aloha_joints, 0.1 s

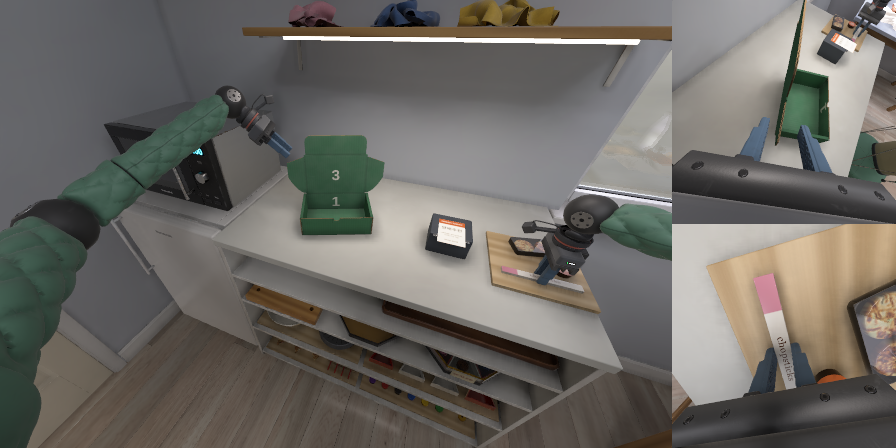R joints 90 87 -101 117 85 -80 -37, 589 -562 28, 0 0 -100, 93 -38 0, 21. L joints 77 37 -61 75 111 -81 -54, 946 162 239, 0 -71 -71, -100 0 0, 40. Torso joints 649. Base. Head 0 38. Camera 149 -3 560, 78 0 -62, 0 -100 0
[1.344, 0.648, -1.062, 1.313, 1.933, -1.406, -0.946, 0.37, 1.574, 1.510, -1.768, 2.041, 1.481, -1.391, -0.646, 0.19, 0.649, 0.000, 0.000, 0.000, 0.000, 0.662]

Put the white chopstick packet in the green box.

[1.343, 0.648, -1.062, 1.314, 1.933, -1.406, -0.946, 0.37, 1.587, 1.516, -1.749, 2.047, 1.495, -1.419, -0.647, 0.17, 0.649, 0.000, 0.000, 0.000, -0.001, 0.665]
